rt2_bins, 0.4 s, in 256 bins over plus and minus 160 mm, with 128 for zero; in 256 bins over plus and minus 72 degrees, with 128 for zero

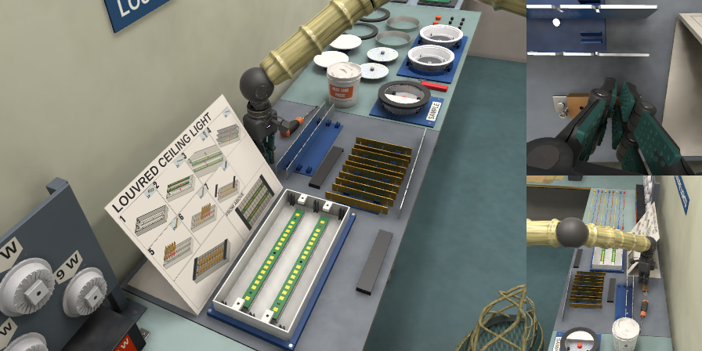R 901 -143 34, 0 0 -100, 41 91 0, 7. Camera 515 742 812, 31 -69 -66, -94 -34 -8

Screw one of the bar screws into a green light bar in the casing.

0 127 127 162 128 128 128 255
